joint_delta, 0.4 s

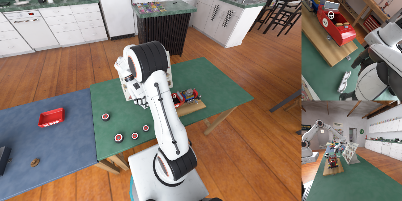R joints -5 33 95 -42 106 135, 512 -16 53, 0 1 -100, -95 -32 0, 59, tips 21 12 177, 21 121 178, 8 62 106, -14 57 93, -31 56 84. Torso joints 524. Base. Camera 11 127 733, 56 -24 -79, -39 -92 0

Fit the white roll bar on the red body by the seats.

R500525507521455525499t500500500i500500500m500500500r500500500l501500499
